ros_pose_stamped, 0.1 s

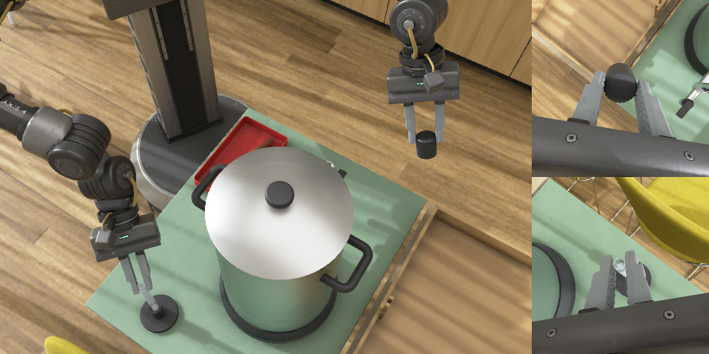R 709 -321 177, 66 -11 -74, -16 -99 0, 13. L 740 222 342, 50 -3 -87, -53 -80 -28, 33. Camera 1101 -245 1108, -46 21 -86, 44 90 -2
right_pose: {position: {x: 0.7087, y: -0.3210, z: 0.1771}, orientation: {x: 0.931, y: -0.072, z: 0.357, w: 0.030}}
right_gripper: {position: 0.0127}
left_pose: {position: {x: 0.7403, y: 0.2217, z: 0.3417}, orientation: {x: -0.915, y: 0.310, z: -0.251, w: 0.066}}
left_gripper: {position: 0.0331}

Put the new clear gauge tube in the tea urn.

right_pose: {position: {x: 0.7089, y: -0.3210, z: 0.1958}, orientation: {x: 0.931, y: -0.072, z: 0.357, w: 0.030}}
right_gripper: {position: 0.0088}
left_pose: {position: {x: 0.7402, y: 0.2217, z: 0.3418}, orientation: {x: -0.915, y: 0.310, z: -0.251, w: 0.066}}
left_gripper: {position: 0.0238}
